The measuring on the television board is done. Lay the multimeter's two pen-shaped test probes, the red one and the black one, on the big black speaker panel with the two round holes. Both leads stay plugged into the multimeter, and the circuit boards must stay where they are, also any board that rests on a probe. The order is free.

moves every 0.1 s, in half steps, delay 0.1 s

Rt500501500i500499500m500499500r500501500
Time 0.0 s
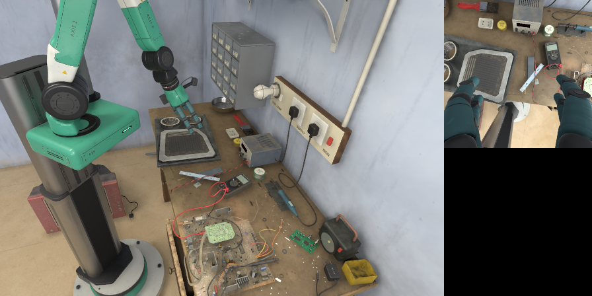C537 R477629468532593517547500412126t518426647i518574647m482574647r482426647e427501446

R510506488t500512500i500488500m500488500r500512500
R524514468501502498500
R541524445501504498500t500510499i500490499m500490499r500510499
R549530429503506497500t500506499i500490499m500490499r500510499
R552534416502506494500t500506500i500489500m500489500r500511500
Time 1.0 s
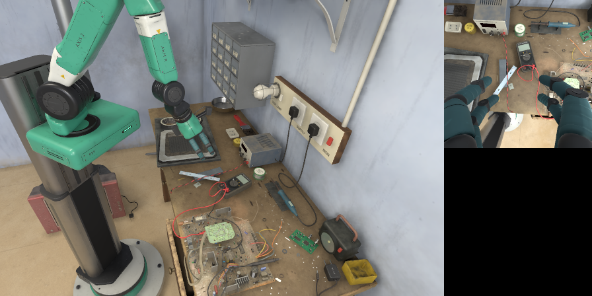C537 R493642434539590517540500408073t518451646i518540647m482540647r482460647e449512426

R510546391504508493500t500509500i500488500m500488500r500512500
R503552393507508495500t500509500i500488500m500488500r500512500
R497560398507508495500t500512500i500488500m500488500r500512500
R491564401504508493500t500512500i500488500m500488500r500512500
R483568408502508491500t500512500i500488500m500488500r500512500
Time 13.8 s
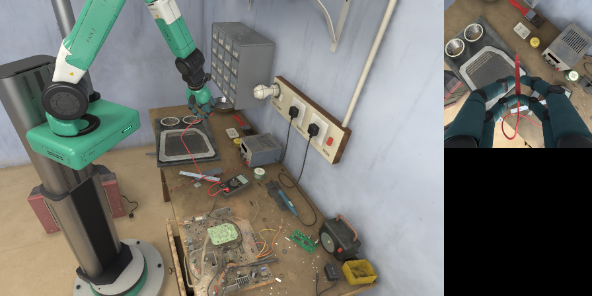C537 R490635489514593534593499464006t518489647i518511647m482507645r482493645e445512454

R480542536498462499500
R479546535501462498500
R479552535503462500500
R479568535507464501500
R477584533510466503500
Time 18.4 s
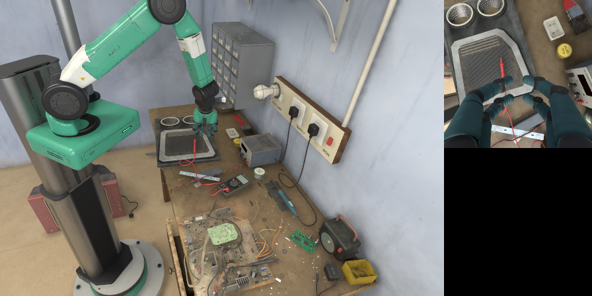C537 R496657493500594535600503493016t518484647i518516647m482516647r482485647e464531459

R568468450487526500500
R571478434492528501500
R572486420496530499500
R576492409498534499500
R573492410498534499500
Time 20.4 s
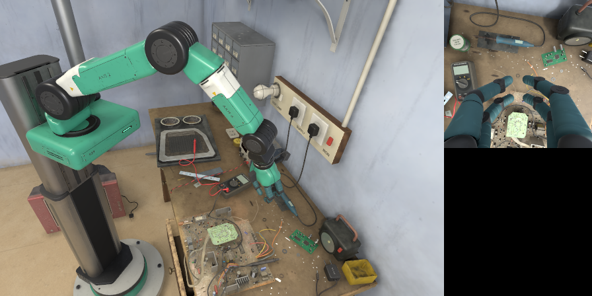C537 R548658398526596513545499411016t518484647i518516647m482516647r482485647e477549407

R503548393505524491500
R498552397504522493500
R500550401503522497500
R501544412501520498500
R502538423500518500500
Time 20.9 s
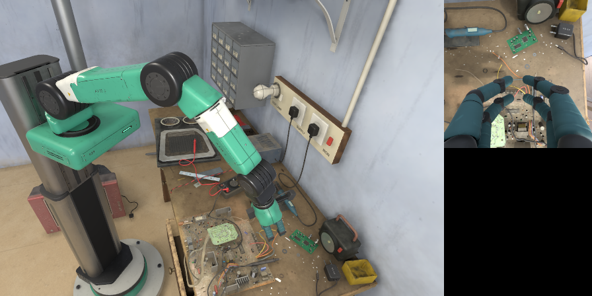C537 R549670373532594510527501404016t518484647i518516647m482516647r482485647e476562392

R500530438498516499500
R500524450498512499500
R500514472
hold
hold
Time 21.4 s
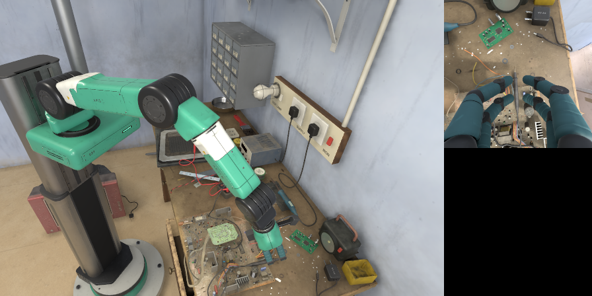C537 R549675363534594507519500402016t518484647i518516647m482516647r482485647e476569387

hold
R515514507
R531530513499496502500
R540542518
R538540516500496500500
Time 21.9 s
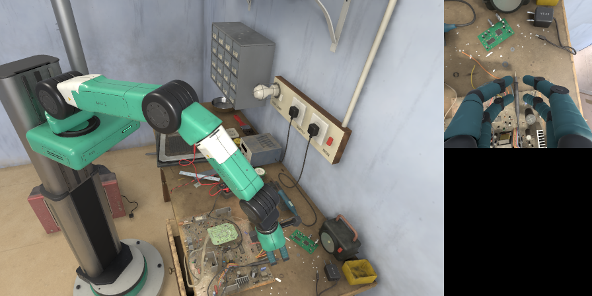C537 R554680365533594507521500402016t518484647i518516647m482516647r482485647e478576389

R530532514500496500500
R522524511
R515522507498498499500
R509522502
R504520501
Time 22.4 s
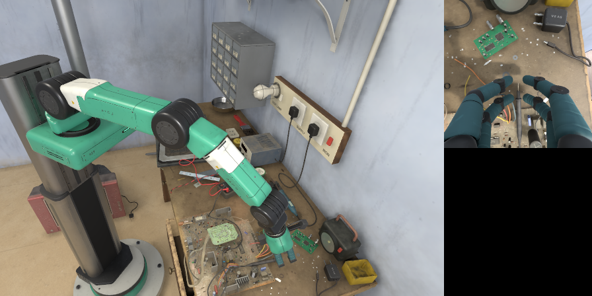C537 R559686367533594507523500403016t518484647i518516647m482516647r482485647e480587391

R503516500
R500514500
R500512500
hold
hold
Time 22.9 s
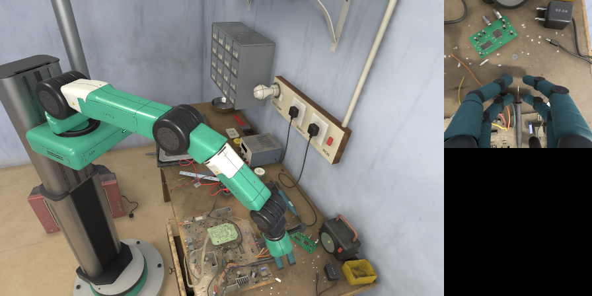C537 R559689367533594507523499403016t518484647i518516647m482516646r482485646e481590391

Rr500499500
hold
Rt500505500i500495500m500495500r500504500
hold
Rt500505500i500494500
Rt500505500i500494500m500495500r500504500
Rt500505500i500494500m500495500r500504500
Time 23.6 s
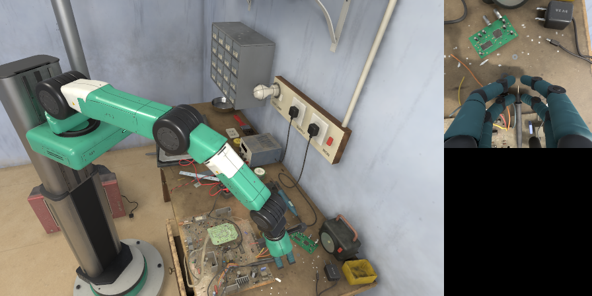C537 R559689367533594507523499403005t518490647i518511647m482512646r482488646e481590391

Rt500505500i500494500m500495500r500504500
Rt500505500i500494500m500499500r500499500
R500504500t500506500i500493499m500500499r500499500
Rt500503499i500495498m500497499r500503499
Rt500507496i500488494m500490497r500510497
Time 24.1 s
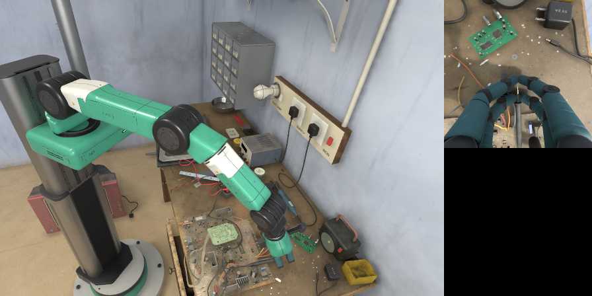C537 R559689367533594507523499403000t518494648i518507649m482510647r482489647e481590391

R500502500t500513492i500479489m500481492r500519492
R500496500t500519490i500472484m500474487r500526487
R500488500t500519490i500472484m500474486
R500478500r500525487
R500472500501500498500
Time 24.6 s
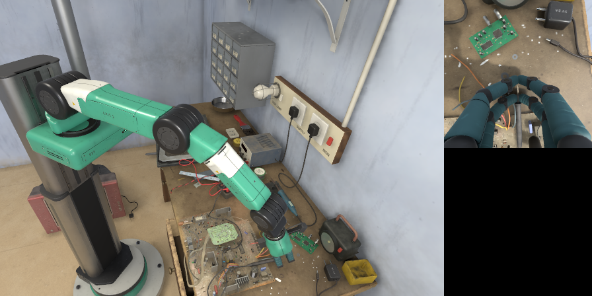C537 R559688367533594507523499403000t518496647i518505648m482508647r482491646e481588391

R500468500
R501462498
R501450498
R500442500
R500436500t500515492i500477487m500478489r500522489
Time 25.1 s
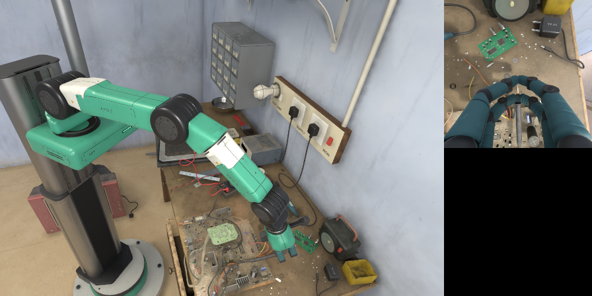C537 R559678367534594508523500403000t518496647i518505648m482508646r482491646e480579391

R499438502t500508496i500487493m500488495r500512495
R500458500t500503498i500493497m500494498r500506498
Rt500503498i500494497
R500500500t500503498
hold
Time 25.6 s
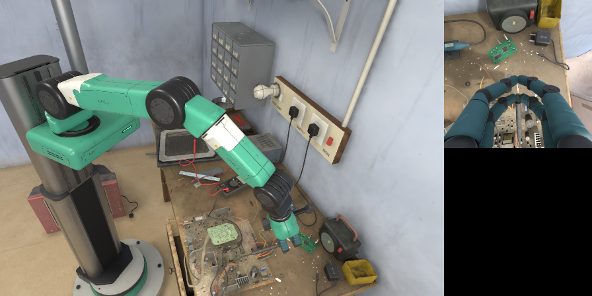C537 R559668367534594508523500403000t518494647i518506648m482509647r482490647e479572391

Rt500503498i500494497
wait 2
R504470511502498501500i500495497
R506438524502496501500
R509406533500494500500t500503498
R506398539499492502500i500495498
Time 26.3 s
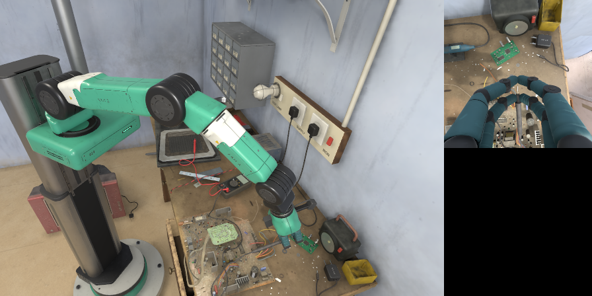C537 R560661370533594509525501403000t518494646i518506647m482509647r482490647e478565394

R510392545493492505500
R509396555491492508500
R510398566492490506500
R508402572496488505500
R507404573499486502500
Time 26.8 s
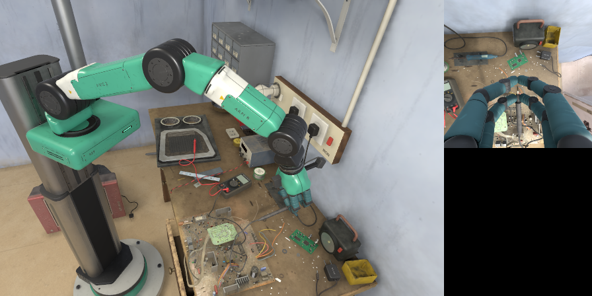C537 R562635383529595506532497405000t518493646i518506647m482509647r482490647e476550404

R505408575500486500500i500496498
R503414583500484500500
R497424591502482501500t500502498
R491440602502480501500
R486456608500478500500t500502499
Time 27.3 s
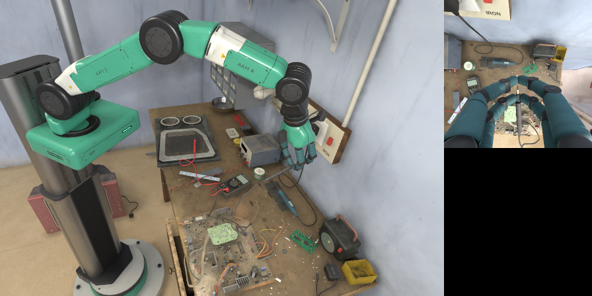C537 R563614403528596510544496410000t518493645i518506646m482509647r482490647e473538416

R483464614500476500500
R480466614500476500500
R478468614502478501500
R475470612502478501500
R465478611502476501500
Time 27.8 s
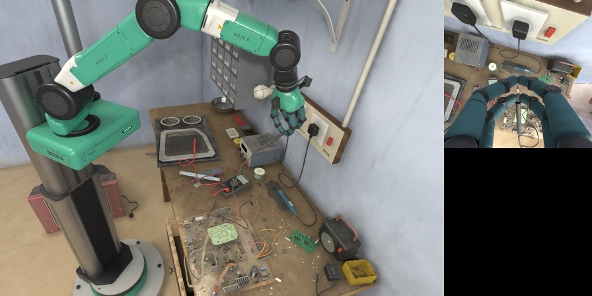C537 R558605431525596515561496421000t518493645i518506646m482509647r482490647e468529429

R453488609502476501500
R443494606502476501500
R440496603500476500500
R438500602500476500500
R435500600502476501500
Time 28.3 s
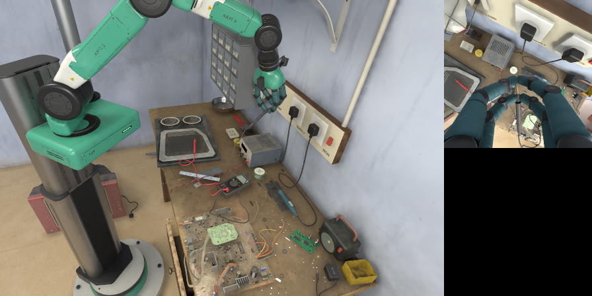C537 R546603458522596520576497435000t518493645i518506646m482509647r482490647e459520440

R424500591502474501500
R413502579500474503500
R404502571500476503500
R401502569502476501500
R399504564500476500500
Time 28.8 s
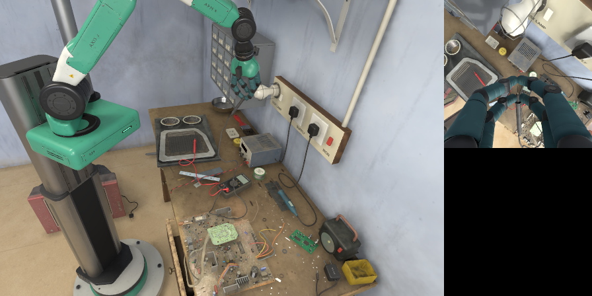C537 R523604481515596525589498454000t518493645i518506646m482509647r482490647e447512448

R401506563500476500500
R399518559500476503500
R398530553503474503500
R399544543507474504500
R398550538512474502500
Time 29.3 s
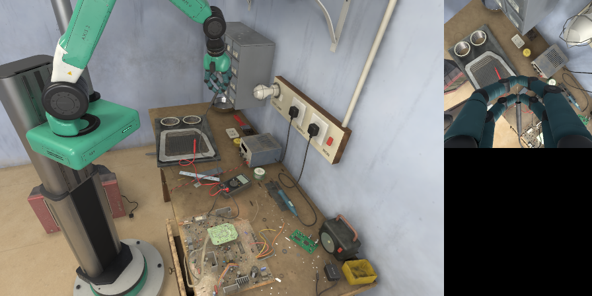C537 R500608494510595528596498471000t518493645i518506646m482509647r482490647e435506452

R401554534503476503500
R404558534495476503500
R418562530496478502500
R434568523504482501500
R450572513510486501500
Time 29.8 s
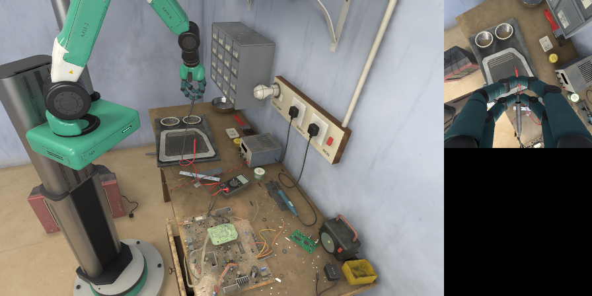C537 R477622502503595531600500491000t518493645i518506646m482509647r482490647e433506458

R458574509508490499500
R462576508503490500500
R462576508498490499500
R465574507497490500500
R468570510497490500500
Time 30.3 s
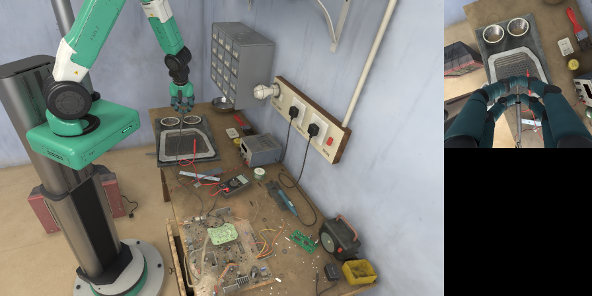C537 R467641505500594534600500500000t518493645i518506646m482509647r482490647e441514467

R474568515499490502500
R481566520500490500500
R487566528502490501500
R492566532503490500500
R495562535503492500500
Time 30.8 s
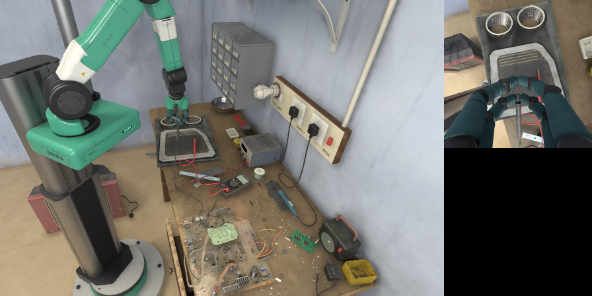C537 R461657509496594533600501508000t518493645i518506646m482509647r482490647e450527478

R496556536503494500500
R495550537
R496548536
R496544530t500502499
R498538524
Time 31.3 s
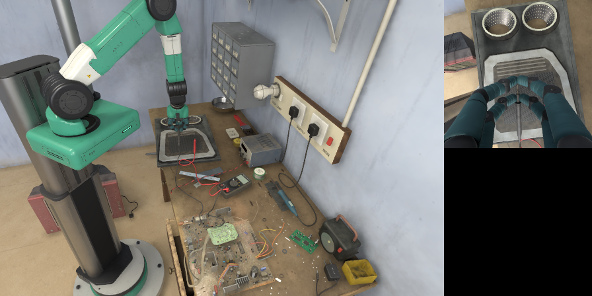C537 R460671518495594534599501512000t518493645i518506646m482509647r482490647e453539488

R497534519
R498532514
R499528510
R499522507
R499518504
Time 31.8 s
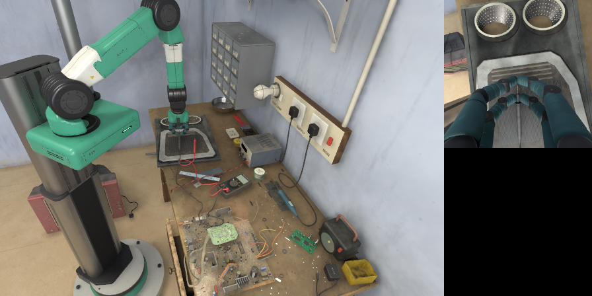C537 R460679522495594534599501512000t518493645i518506646m482509647r482490647e455546493

R499516504
hold
hold
R500500500
hold
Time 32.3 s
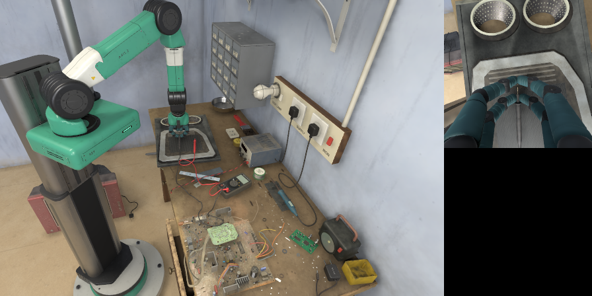C537 R460682523495594534599501512000t518493645i518506646m482509647r482490647e455548494

hold
R500504500
R500508500
hold
hold
hold
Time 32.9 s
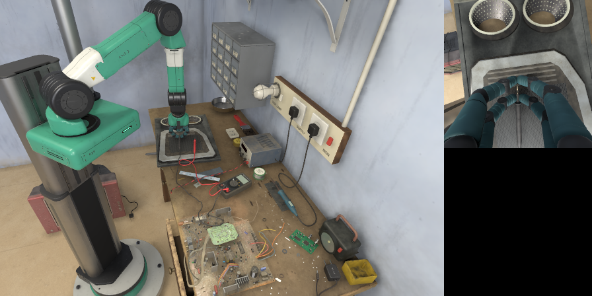C537 R460683523495594534599501512000t518493645i518506646m482509647r482490647e456549494

hold
Rt500501499i500498499m500494498r500506498
Rt500495500i500506500m500500499r500501499
Rt500488501i500513501m500506500r500495500
Rt500488501i500514501m500508500r500493500
Rm500508500r500493500
Rt500498500i500504500m500507500r500494500
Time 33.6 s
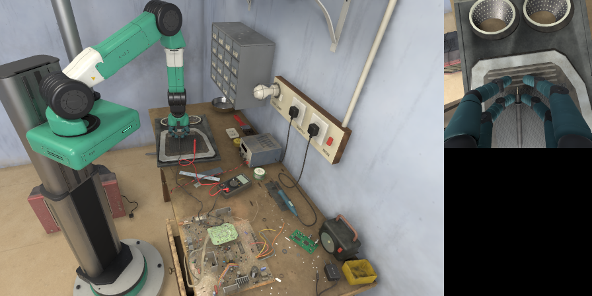C537 R460683523495594534599501512023t518480646i518519647m482515647r482485647e456549494

Rt500501500i500500499m500505500
Ri500499500m500504500r500499500
R500496500498500499500i500499500r500501500
R500486500496500499500t500501500i500499500m500501500
R500474500494500498500m500498500
